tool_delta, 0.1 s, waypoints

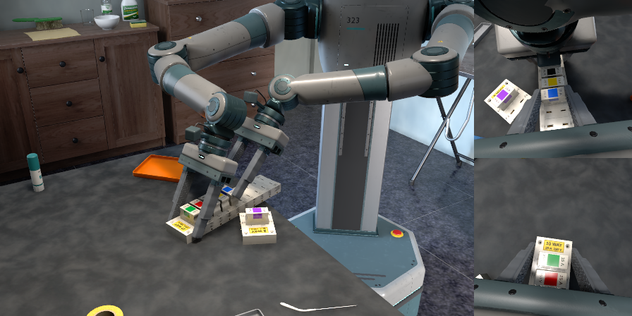R -117 594 901, -35 87 -35, -70 0 71, 70. L -25 554 990, -51 72 -48, -71 -4 71, 47. Camera 614, -1 44 90, 100 1 0

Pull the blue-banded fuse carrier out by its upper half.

R499501501500501500490 L504501496500502499490
